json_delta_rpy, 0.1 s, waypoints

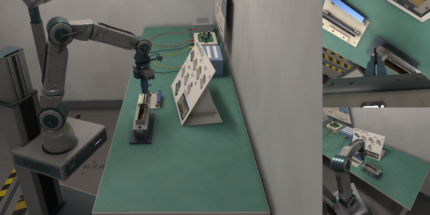R 361 298 141, -1 0 -100, 88 -47 -1, 4. Base. Camera 1124 -1031 909, -40 78 -49, 90 43 -5

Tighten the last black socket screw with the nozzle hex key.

{"arm": {"position": {"x": 6.0, "y": -6.1, "z": -1.2}, "rotation": {"roll": -0.4, "pitch": -0.2, "yaw": -42.5}, "grip": 0.00}, "base": {"forward": -0.1, "left": 0.0, "turn_left": 0.0}}
